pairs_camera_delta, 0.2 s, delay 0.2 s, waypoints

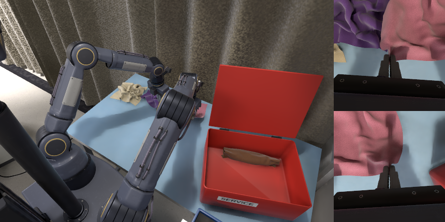R 106 16 1049, 8 63 78, 81 42 -42, 2. L -33 -58 1120, 9 63 77, 71 50 -49, 2. Base. Camera 868, 0 -70 -72

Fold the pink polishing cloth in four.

R: position x=-30 y=-20 z=-50 rotation rx=+0.3 ry=+1.1 rz=+0.4 grip=-2 | L: position x=-30 y=-20 z=-50 rotation rx=-0.9 ry=-2.4 rz=-1.1 grip=-2
